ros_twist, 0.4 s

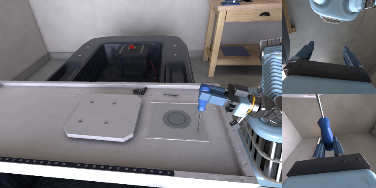R 449 -644 960, -12 -97 20, 99 -13 -1, 29. L 311 -31 961, 0 0 -100, 0 100 0, 94. Camera 925 -758 1298, -80 -14 -59, -13 99 -7

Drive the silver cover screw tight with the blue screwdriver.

right_twist: {linear: {x: 0.001, y: 0.002, z: 0.000}, angular: {x: 0.00, y: -0.02, z: -0.63}}
right_gripper: {position: 0.000}
left_twist: {linear: {x: 0.000, y: 0.000, z: 0.000}, angular: {x: 0.00, y: 0.00, z: 0.00}}
left_gripper: {position: 0.094}
